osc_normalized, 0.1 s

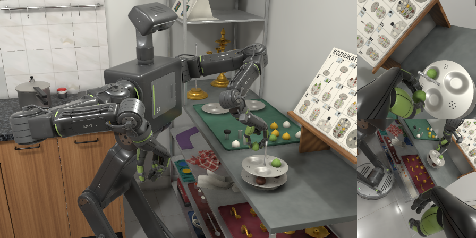R 279 -379 223, -7 -22 -97, 26 94 -23, 18, tips 15 31 124, 23 63 126, 6 63 125, -10 40 66, -21 39 60. L 420 136 141, -5 10 -99, -78 -63 -2, 22, tips 15 -28 124, 24 -64 125, 6 -66 125, -10 -43 56, -22 -42 51. Base. Camera 864 -1191 800, -47 80 -37, 86 50 -1

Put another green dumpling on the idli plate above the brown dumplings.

[0.000, 0.000, 0.000, 0.000, 0.000, 0.000, 0.64, 0.000, 0.000, 0.000, 0.000, 0.000, 0.000, 0.000, 0.000, 0.000, 0.000, 0.000, 0.000, 0.000, 0.000, 0.000, 0.000, 0.000, 0.000, 0.000, 0.000, 0.000, 0.85, 0.000, 0.000, 0.000, 0.000, 0.000, 0.000, 0.000, 0.000, 0.000, 0.000, 0.000, 0.000, 0.000, 0.000, 0.000, 0.000, 0.000, 0.000]
